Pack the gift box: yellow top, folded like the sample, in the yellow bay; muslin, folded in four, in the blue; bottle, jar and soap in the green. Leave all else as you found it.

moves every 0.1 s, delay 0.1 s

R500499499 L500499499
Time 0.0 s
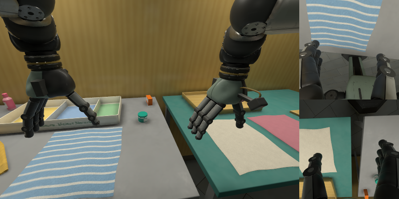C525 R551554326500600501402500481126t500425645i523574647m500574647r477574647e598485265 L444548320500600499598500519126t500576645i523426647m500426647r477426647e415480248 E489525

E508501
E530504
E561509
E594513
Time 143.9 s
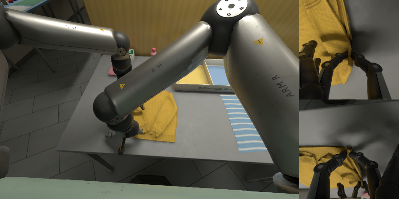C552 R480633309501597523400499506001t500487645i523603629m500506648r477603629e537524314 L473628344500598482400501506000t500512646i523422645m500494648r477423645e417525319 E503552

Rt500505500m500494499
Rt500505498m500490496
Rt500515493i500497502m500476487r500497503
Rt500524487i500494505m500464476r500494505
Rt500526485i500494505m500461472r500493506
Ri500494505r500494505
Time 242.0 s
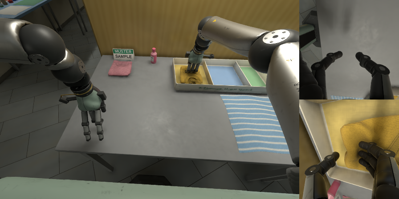C552 R566622416501594534495534406044t500468645i523530647m500529647r477530646e576538318 L452608317507600499498501600030t500525645i523398629m500477646r477397629e382512290 E503552

R500484496
R500485496
R501487496
R501489496
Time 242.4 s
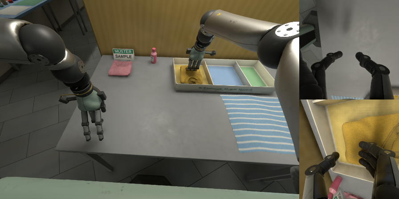C552 R565616416501594535494535406044t500468645i523531647m500530647r477531646e578534317 L452608317507600499498501600030t500525645i523398629m500477646r477397629e382512291 E503552

R500490496501500500500
hold
R500497498
hold
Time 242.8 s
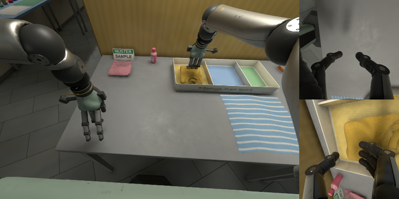C552 R565613415501594535494535407044t500468645i523531647m500530647r477531646e580532316 L452608317507600499498501600030t500525645i523398629m500477646r477397629e382512291 E503552

hold
hold
R504500499t500503500i500497500m500497500r500498501
R507501500t500506500i500493500m500494500r500495501
R508502501501500500500t500509500i500490500m500491500r500491500
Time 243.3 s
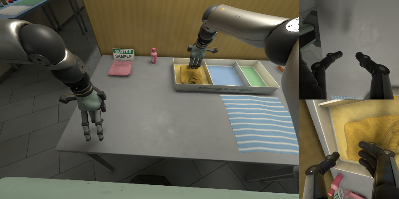C552 R567614415501594535494535407040t500470645i523528647m500528647r477529647e580533316 L452608317507600499498501600030t500525645i523398629m500477646r477397629e382512291 E503552

R508502502502499500500t500511500i500489500m500489500r500489500
R509503502t500511500i500494500m500493500r500489500
R510504501502500500500t500505500i500494500m500495500r500495500
R509506501t500502500i500499500m500499500
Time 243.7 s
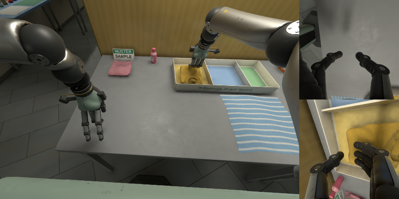C552 R570615417501593538495538407020t500481645i523518647m500518647r477518647e582534316 L452608316507600499498501600030t500525645i523398629m500477646r477397629e382512291 E503552

R508507501502500500500t500505498i500495499m500496499r500497499
R507509501t500502500i500498500m500499500r500498500
R506509501t500503499i500498499m500499499
R504509501t500507498i500496499m500497499r500496499
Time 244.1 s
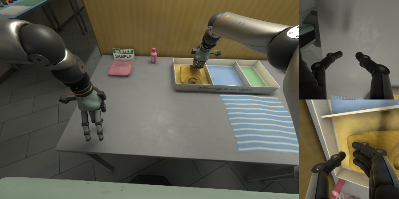C552 R573619418501592539495539408015t500483644i523515647m500516646r477516647e583537316 L452608317507600499498501600030t500525645i523398629m500477646r477397629e382512291 E503552

R503510500t500501500i500499500m500500501r500499500
R502510499t500503499i500498499m500498500r500498499
R502508499t500497502i500502501m500500501r500501501
R501507499
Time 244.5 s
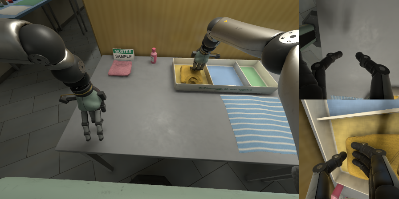C552 R574623419501592539495539408011t500486644i523513646m500514646r477514646e583540317 L452608316507600499498501600030t500525645i523398629m500477646r477397629e382512291 E503552

R501507499i500502501
Rt500499500r500501500
Rr500502500
Rm500501500
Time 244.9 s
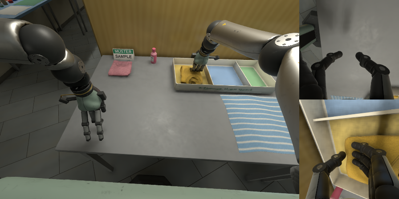C552 R575625419501592539495539408013t500483645i523515646m500515646r477514646e583541317 L452608317507600499498501600030t500525645i523398629m500477646r477397629e382512291 E503552

Rr500503501
Ri500502500
Rm500502500
Rr500503501
hold
R500501498m500502501
R500501499
R500502499
Rm500501501
Ri500501501r500503502
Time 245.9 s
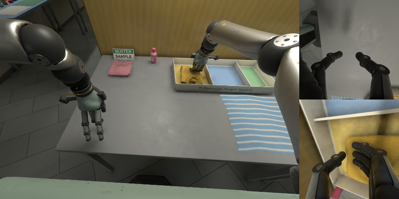C552 R575626419501592539495539408014t500483645i523515646m500515646r477515646e582542317 L452608317507600499498501600030t500525645i523398629m500477646r477397629e382512291 E503552

R501502499
hold
R500503498r500503501
hold
hold
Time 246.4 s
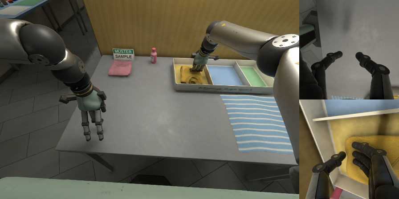C552 R575626419501592539495539408013t500483645i523515647m500515646r477514647e582542317 L452608317507600499498501600030t500525645i523398629m500477646r477397629e382512291 E503552

R501503499m500502501
Rr500504501
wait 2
R500503499
hold
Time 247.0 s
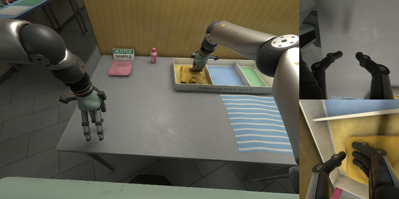C552 R575626420501592539495539408013t500483645i523515647m500515646r477515647e581542318 L452608317507600499498501600030t500525645i523398629m500477646r477397629e382512291 E503552

hold
R501504498r500504501
Rm500503501
hold
Ri500502500
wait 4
Rr500505502
Rm500503502
hold
hold
hold
R500498498
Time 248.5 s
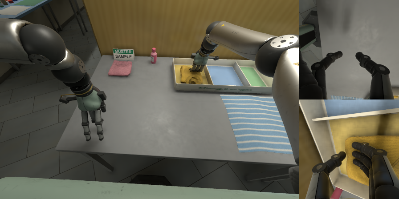C552 R575626420501592539495539408013t500483645i523515646m500515647r477515646e581542318 L452608317507600499498501600030t500525645i523398629m500477646r477397629e382512291 E503552

R500496498i500501501m500504501
R499494498
R499491497
R497489497m500502500r500502501
